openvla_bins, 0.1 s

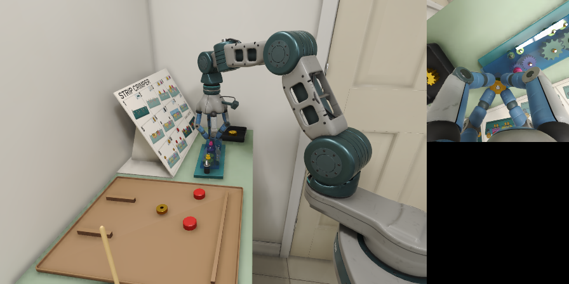R -6 -27 904, 0 90 44, -99 6 -12, 20, tips 0 -19 156, 20 0 156, 0 19 156, -19 0 156. Base. Camera 1232, 0 -90 -44

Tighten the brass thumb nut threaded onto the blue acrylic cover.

128 128 128 128 167 147 7 128 128 128 128 128 128 128 128 128 128 128 128 128 128 128
